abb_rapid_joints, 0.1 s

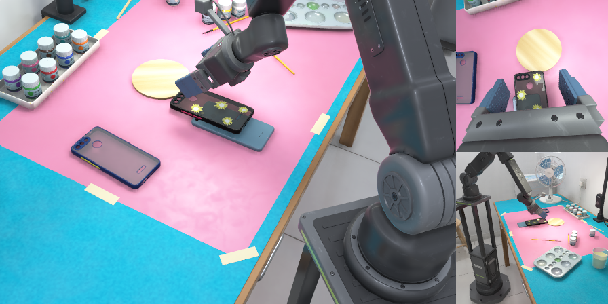R joints -2 49 100 97 28 48, 500 108 76, 49 49 -72, 70 -71 0, 89. Camera -291 363 768, 62 -26 -74, -32 -95 7
MoveAbsJ [-1.8,48.6,99.7,96.7,28.3,48.5], vmax, fine, tool0;
g_MoveTo 88.8;

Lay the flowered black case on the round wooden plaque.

MoveAbsJ [1.9,46.2,107.0,101.6,31.1,39.1], vmax, fine, tool0;
